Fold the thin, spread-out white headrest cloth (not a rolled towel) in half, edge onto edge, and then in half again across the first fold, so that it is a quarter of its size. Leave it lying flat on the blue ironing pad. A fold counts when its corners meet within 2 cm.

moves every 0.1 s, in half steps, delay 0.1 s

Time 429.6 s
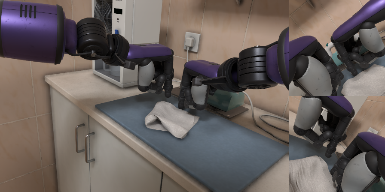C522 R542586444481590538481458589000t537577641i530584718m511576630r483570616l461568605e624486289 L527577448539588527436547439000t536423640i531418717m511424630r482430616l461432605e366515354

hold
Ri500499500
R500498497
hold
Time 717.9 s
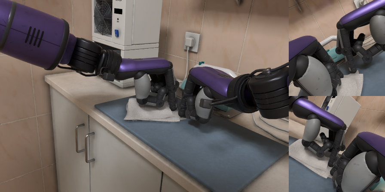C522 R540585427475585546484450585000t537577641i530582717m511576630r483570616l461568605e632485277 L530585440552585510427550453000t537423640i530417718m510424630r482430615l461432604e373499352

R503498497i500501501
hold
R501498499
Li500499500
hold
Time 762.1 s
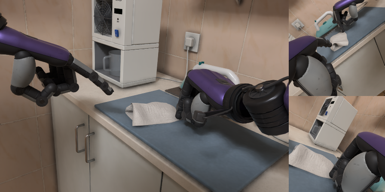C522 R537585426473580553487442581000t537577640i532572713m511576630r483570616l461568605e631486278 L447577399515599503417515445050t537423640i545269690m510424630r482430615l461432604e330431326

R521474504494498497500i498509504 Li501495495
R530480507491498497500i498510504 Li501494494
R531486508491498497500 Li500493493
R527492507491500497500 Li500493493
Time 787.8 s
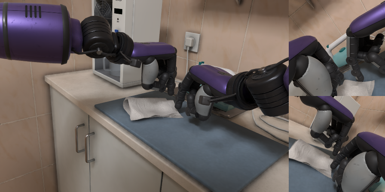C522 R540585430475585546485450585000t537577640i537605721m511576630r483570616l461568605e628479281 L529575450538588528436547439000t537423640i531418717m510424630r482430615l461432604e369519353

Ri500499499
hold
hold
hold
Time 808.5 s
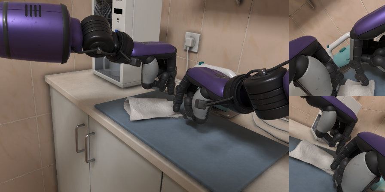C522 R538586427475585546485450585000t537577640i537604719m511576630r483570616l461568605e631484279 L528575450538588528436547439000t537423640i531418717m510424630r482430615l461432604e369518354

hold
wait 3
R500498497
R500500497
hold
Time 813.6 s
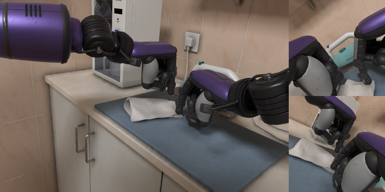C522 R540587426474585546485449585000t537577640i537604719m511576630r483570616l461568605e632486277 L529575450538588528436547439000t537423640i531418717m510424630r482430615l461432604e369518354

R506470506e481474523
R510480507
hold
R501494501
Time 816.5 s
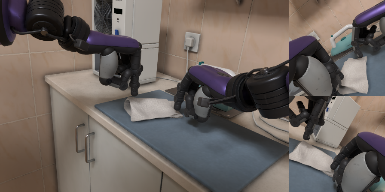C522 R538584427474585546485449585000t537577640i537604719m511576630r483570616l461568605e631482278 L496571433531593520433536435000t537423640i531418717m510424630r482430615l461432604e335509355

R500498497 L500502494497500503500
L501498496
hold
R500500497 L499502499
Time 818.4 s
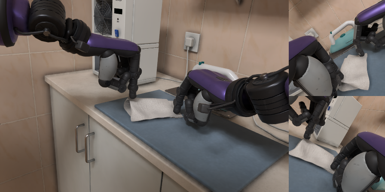C522 R538587427474585546484449585000t537577640i537604719m511576630r483570616l461568605e631485279 L495574435529594518432534435000t537423640i531418717m510424630r482430615l461432604e336509355

hold
R499500499
R501500499
hold
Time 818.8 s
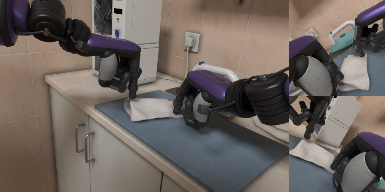C522 R538588427474585546484449585000t537577640i537604719m511576630r483570616l461568605e631485279 L495574435529594518432534435000t537423640i531418717m510424630r482430615l461432604e336509355

hold
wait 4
R499500499
hold
hold
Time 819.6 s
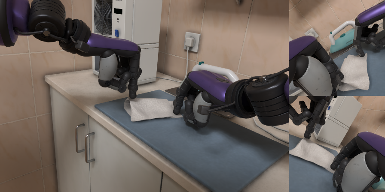C522 R538588427474585546484449584000t537577640i537604719m511576630r483570616l461568605e631486279 L495574435529594518432534435000t537423640i531418717m510424630r482430615l461432604e336509355

R500500497
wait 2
L497500500
L496502501
L494504503
L494506506501500499500
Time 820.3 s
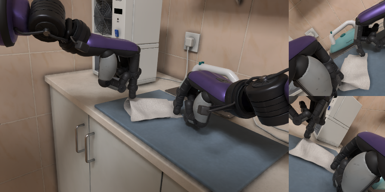C522 R538588427474585546484449584000t537577640i537604719m511576630r483570616l461568605e631486279 L495574435529594518432533435000t537423640i531418717m510424630r482430615l461432604e336509355

L493506507
L494508506
L494506506
L496506504
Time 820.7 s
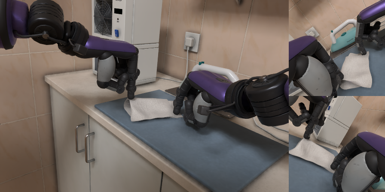C522 R538588427474585546484449584000t537577640i537604719m511576630r483570616l461568605e631486279 L494576438529594519432534435000t537423640i531418717m510424630r482430615l461432604e335510355

L494506503
L494506503
L496504501
L497502500
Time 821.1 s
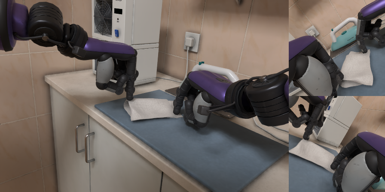C522 R538588427474585546484449584000t537577640i537604719m511576630r483570616l461568605e631486279 L493578439529594519432534435000t537423640i531418717m510424630r482430615l461432604e335511355

L499502499
hold
hold
hold
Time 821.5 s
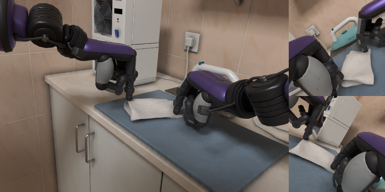C522 R538588427474585546484449584000t537577640i537604719m511576630r483570616l461568605e631486279 L492578440529594519432534435000t537423640i531418717m510424630r482430615l461432604e335511355

L500500497
L500504500
L499506501
L497508503
L497508503
L497508500
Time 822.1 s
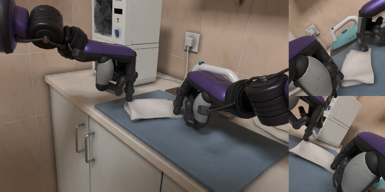C522 R538588427474585546484449584000t537577640i537604719m511576630r483570616l461568605e631486279 L492579441529594519432534435000t537423640i531418717m510424630r482430615l461432604e335512355

L499508499
L497508500
L499508501
L499506501
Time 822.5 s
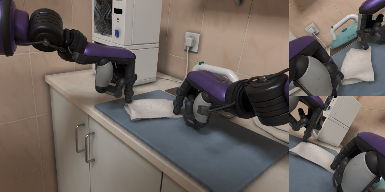C522 R538588427474585546484449584000t537577640i537604719m511576630r483570616l461568605e631486279 L492582442529594519432534435000t537423640i531418717m510424630r482430615l461432604e335513355

L499504499
L499504499i499497501
Li499496501
hold
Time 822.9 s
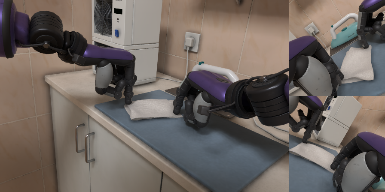C522 R538588427474585546484449584000t537577640i537604719m511576630r483570616l461568605e631486279 L492583442529594519432534435000t537423640i531418717m510424630r482430615l461432604e336514355

hold
Li499495502
hold
hold
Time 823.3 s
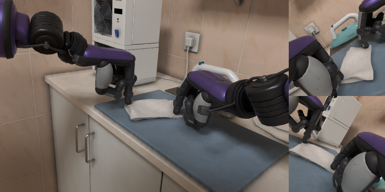C522 R538588427474585546484449584000t537577640i537604719m511576630r483570616l461568605e631486279 L492583442529594519432534435000t537423640i530418717m510424630r482430615l461432604e336514355

L499502496
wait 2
Li499500500
L500502497i500501500
hold
Li500501500
hold
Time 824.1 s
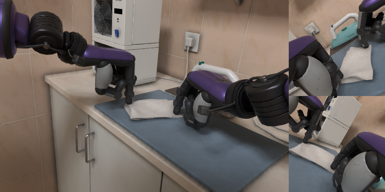C522 R538588427474585546484449584000t537577640i537604719m511576630r483570616l461568605e631486279 L492583442530594519432534435000t537423640i530415718m510424630r482430615l461432604e336514355

hold
hold
hold
L500492497
L500488497i499497501
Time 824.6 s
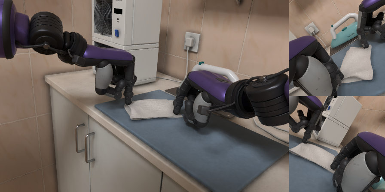C522 R538588427474585546484449584000t537577640i537604719m511576630r483570616l461568605e631486279 L492583442529594519432534435000t537423640i530418717m510424630r482430615l461432604e336514355

L500480497
L499476496
L499472496i500501500
L500474494i500501500
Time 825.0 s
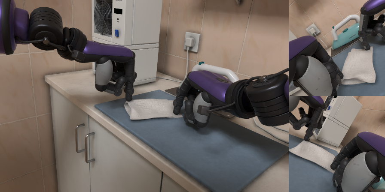C522 R538588427474585546484449584000t537577640i537604719m511576630r483570616l461568605e631486279 L491579443530594519432535435000t537423640i530415718m510424630r482430615l461432604e335512355

L500478494
L499480496499500501500
L499484496
L499486496
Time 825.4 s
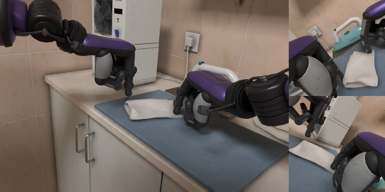C522 R538588427474585546484449584000t537577640i537604719m511576630r483570616l461568605e631486279 L491575443529594519432534435000t537423640i530417718m510424630r482430615l461432604e335509355

hold
hold
hold
hold
hold
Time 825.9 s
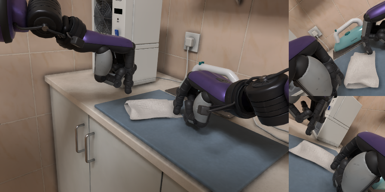C522 R538588427474585546484449584000t537577640i537604719m511576630r483570616l461568605e631486279 L491573442529594518432534435000t537423640i530417718m510424630r482430615l461432604e335508355

hold
R500492497
R501484499
R503476500
R504472501
R509474506
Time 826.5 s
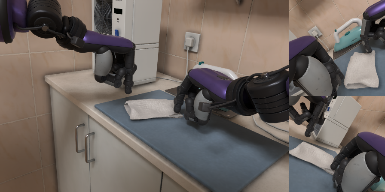C522 R539585427474585546484449584000t537577640i537604719m511576630r483570616l461568605e631484278 L491573443529594518432534435000t537423640i530417718m510424630r482430615l461432604e335508355

R511478508
R510488504
hold
R500496497
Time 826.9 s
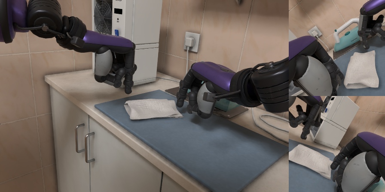C522 R541582428474585546484449585000t537577640i537604719m511576630r483570616l461568605e631481277 L491573443529594518432534435000t537423640i530417718m510424630r482430615l461432604e335508355

R500498497500500500500
R501494499
R506490500
R506490500
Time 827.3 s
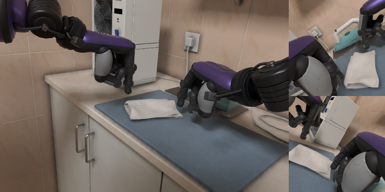C522 R541581429474585546484449585000t537577640i537604719m511576630r483570616l461568605e631481277 L491573443529594518432534435000t537423640i530417718m510424630r482430615l461432604e335508355

hold
hold
hold
hold
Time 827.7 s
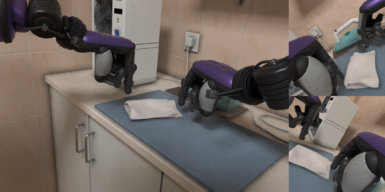C522 R542581429474585546484449585000t537577640i537604719m511576630r483570616l461568605e631481277 L491573443529594518432534435000t537423640i530417718m510424630r482430615l461432604e335508355

R494498494 L511498497
R491502492 L525498500
R489506489501502499500 L538500501
R487508490 L544500504
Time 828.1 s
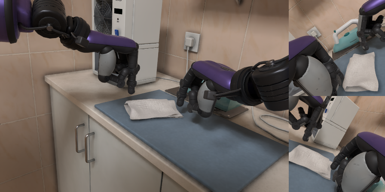C522 R540581428474585546484449585000t537577640i537604719m511576630r483570616l461568605e631481277 L495573443529594517432533435000t537423640i530417718m510424630r482430615l461432604e338508355

R489506492 L547498504
R491506494 L548498505
R496508496 L547502506
R499510496 L547504506
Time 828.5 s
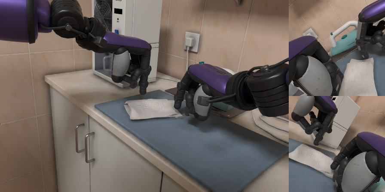C522 R538583427475585547484449584000t537577640i537604719m511576630r483570616l461568605e631482278 L505574445528594517431532435000t537423640i530417718m510424630r482430615l461432604e349508356

R500510497 L540508508
R500508497 L535508507
R500506497 L527508504
R500504497 L518504501
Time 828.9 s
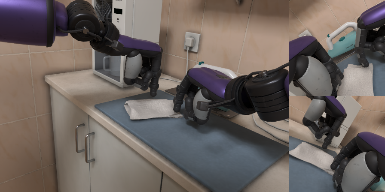C522 R538586427475585546484449585000t537577640i537604719m511576630r483570616l461568605e631484278 L514576447528594517431532435000t537423640i530417718m510424630r482430615l461432604e360509355

L508500500
L503498497
L499498496503500497500
hold
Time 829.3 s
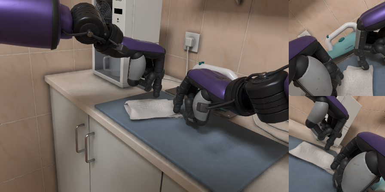C522 R538587427475585546484449585000t537577640i537604719m511576630r483570616l461568605e631485279 L516577448529594518432533435000t537423640i530417718m510424630r482430615l461432604e363510355

L499498496
hold
R501498499
R499500499
hold
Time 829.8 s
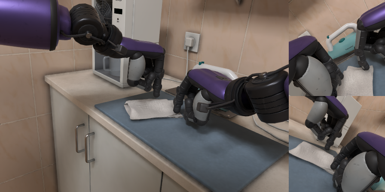C522 R538587427475585546484449585000t537577640i537604719m511576630r483570616l461568605e631485279 L516576448530594518432534435000t537423640i530417718m510424630r482430615l461432604e362511355

R500500497
hold
R500500497
hold
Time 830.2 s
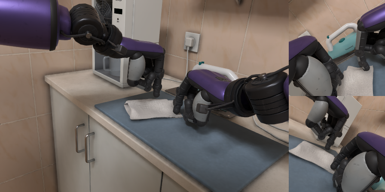C522 R538587427475585546484449585000t537577640i537604719m511576630r483570616l461568605e631485279 L516577448530594518432534435000t537423640i530417718m510424630r482430615l461432604e362511355

R501500499
R501500499
hold
R500498497
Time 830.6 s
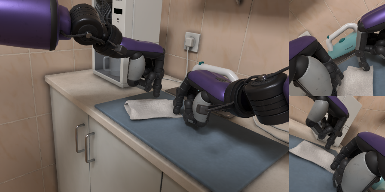C522 R538588427475585546484449585000t537577640i537604719m511576630r483570616l461568605e631486279 L516576448530594518432534435000t537423640i530417718m510424630r482430615l461432604e362511355

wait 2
R503498497
R504500496
R504500496
R504500496
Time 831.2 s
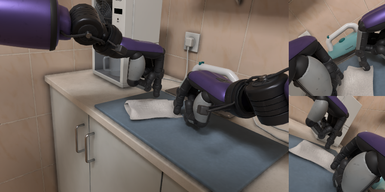C522 R539588426475585546484449584000t537577640i537605719m511576630r483570616l461568605e631486278 L516577448530594518432534435000t537423640i530417718m510424630r482430615l461432604e362511355

R504498496
R504498496
R504500496
hold
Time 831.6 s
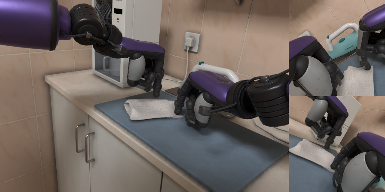C522 R539588426475585546484449584000t537577640i537605720m511576630r483570616l461568605e632486278 L516577448530594518432534435000t537423640i530417718m510424630r482430615l461432604e362511355

hold
R501498499 L499502496
L499506496
L500510497
L500512497
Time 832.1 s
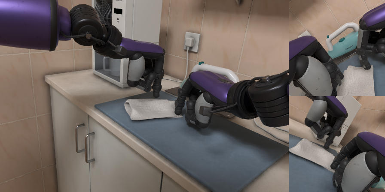C522 R540588426474585546484449584000t537577640i537605720m511576630r483570616l461568605e632487277 L516577448530594518432534435000t537423640i530417718m510424630r482430615l461432604e362511355

L499512496
L499512496
L499510496
L499508496501500501500
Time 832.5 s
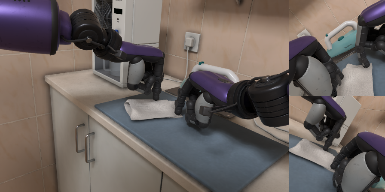C522 R540588426475585546484449584000t537577640i537605720m511576630r483570616l461568605e632486277 L516580448530594518432534435000t537423640i530417718m510424630r482430615l461432604e363513355

L499506496
L499504496
hold
hold
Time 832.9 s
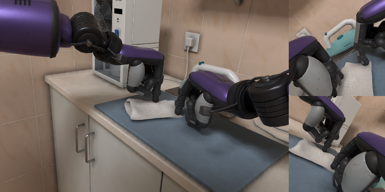C522 R540588426475585546484449584000t537577640i537605720m511576630r483570616l461568605e632486277 L516582448529594519432534435000t537423640i530417718m510424630r482430615l461432604e363514355

Li500498501
hold
L500500494
L499506496
